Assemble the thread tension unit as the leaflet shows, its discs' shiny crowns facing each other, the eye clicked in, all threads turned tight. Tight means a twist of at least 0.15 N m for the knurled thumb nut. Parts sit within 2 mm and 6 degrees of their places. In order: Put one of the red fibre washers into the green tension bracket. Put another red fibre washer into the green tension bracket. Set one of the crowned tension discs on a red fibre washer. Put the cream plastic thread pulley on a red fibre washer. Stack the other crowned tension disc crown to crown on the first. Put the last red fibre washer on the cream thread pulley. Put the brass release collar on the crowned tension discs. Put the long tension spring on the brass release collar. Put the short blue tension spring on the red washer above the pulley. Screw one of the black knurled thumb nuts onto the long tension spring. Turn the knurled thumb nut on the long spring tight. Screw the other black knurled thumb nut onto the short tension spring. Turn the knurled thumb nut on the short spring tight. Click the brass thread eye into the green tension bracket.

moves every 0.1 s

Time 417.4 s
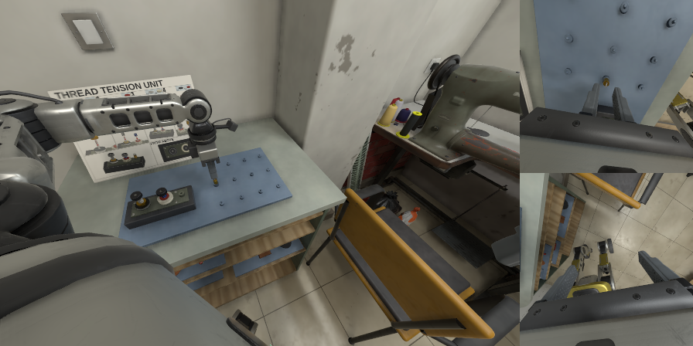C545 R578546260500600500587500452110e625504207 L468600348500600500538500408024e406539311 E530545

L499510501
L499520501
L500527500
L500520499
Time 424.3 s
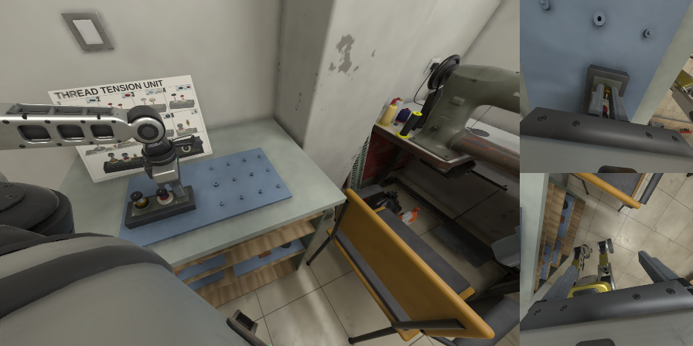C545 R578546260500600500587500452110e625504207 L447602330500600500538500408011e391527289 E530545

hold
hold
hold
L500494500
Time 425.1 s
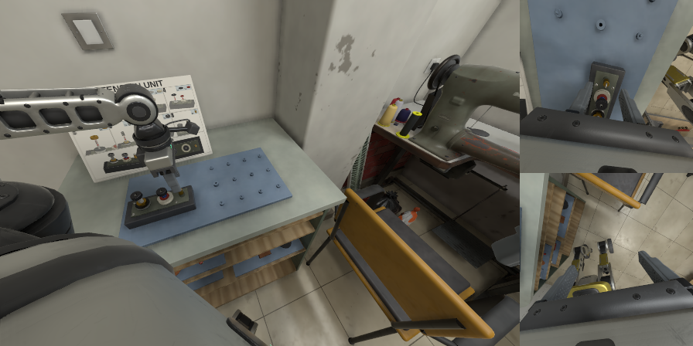C545 R578546260500600500587500452110e625504207 L448590330500600500538500408063e390527288 E530545

L522470506500500500517
L529472509
L534475510
L534479510
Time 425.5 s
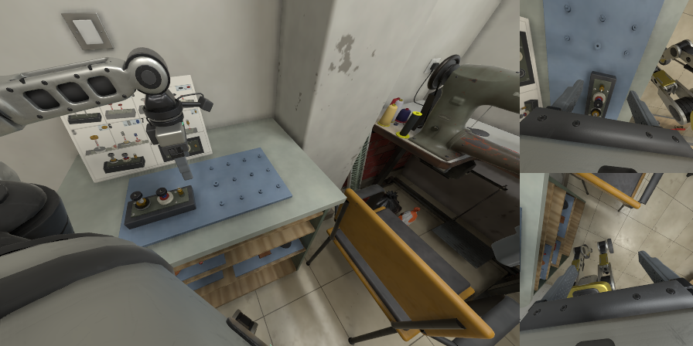C545 R578546260500600500587500452110e625504207 L459577333500600500538501408080e396532300 E530545

L530484508
L523490506
L515497504
L509502503
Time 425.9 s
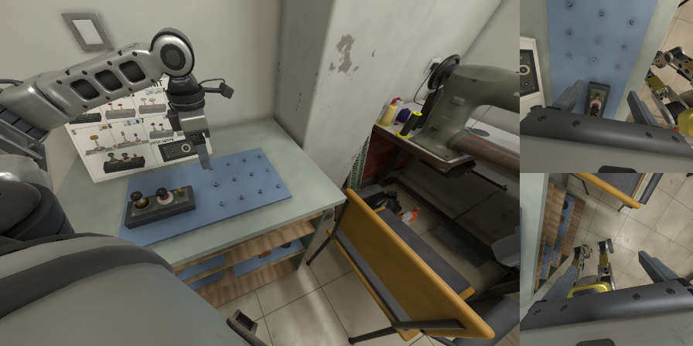C545 R578546260500600500587500452110e625504207 L470572336500600500538500408080e405536311 E530545

hold
hold
hold
hold
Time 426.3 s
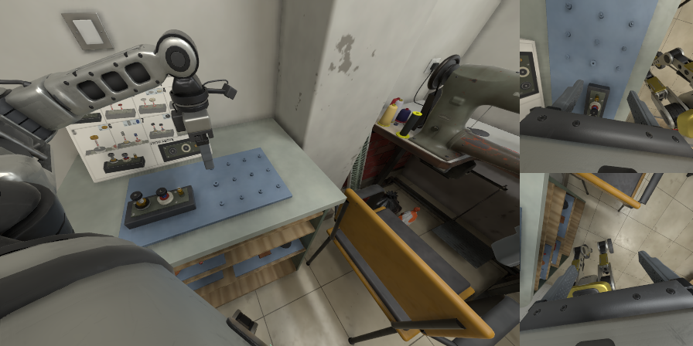C545 R578546260500600500587500452110e625504207 L471573337500600500538500408080e406536312 E530545

hold
hold
hold
hold
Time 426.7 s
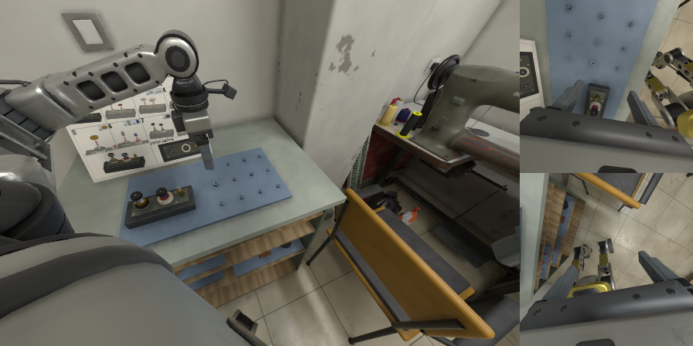C545 R578546260500600500587500452110e625504207 L471573337500600500538500408080e406536312 E530545

hold
hold
hold
hold
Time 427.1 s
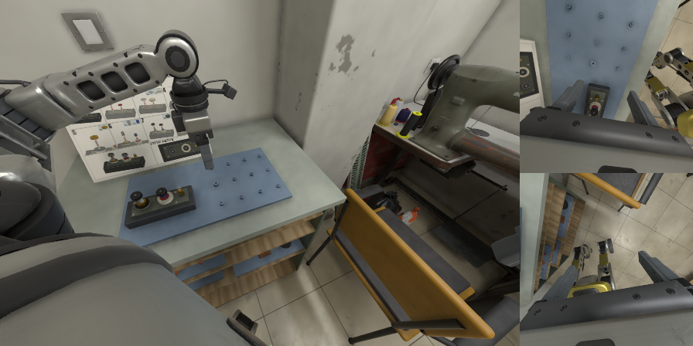C545 R578546260500600500587500452110e625504207 L471573337500600500538500408080e406536312 E530545

done
